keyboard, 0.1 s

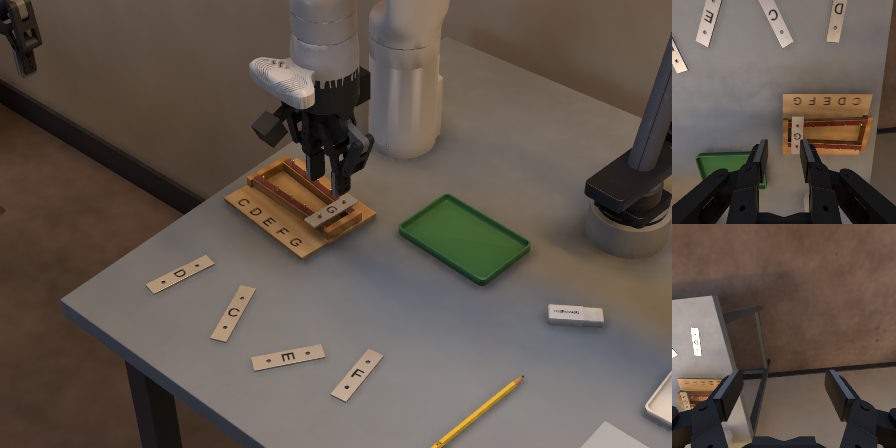R -400 706 1134, 0 100 0, -68 0 73, 85. L -21 809 1030, 0 100 0, -67 1 75, 36. Camera 925, -1 66 76, 100 1 0

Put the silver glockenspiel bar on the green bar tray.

L> d1 f10 w8
